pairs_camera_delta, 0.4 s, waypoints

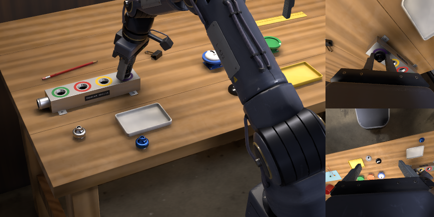R 228 -210 1231, -2 79 61, -94 19 -27, 110. L -103 -101 1460, -25 68 69, -45 54 -71, 31. Camera 876, 2 -79 -61

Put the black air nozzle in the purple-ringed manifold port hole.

R: position x=+0 y=+0 z=+0 rotation rx=+0.1 ry=+0.0 rz=+0.0 | L: position x=+0 y=+2 z=+1 rotation rx=-1.1 ry=+31.0 rz=+24.6 grip=-7
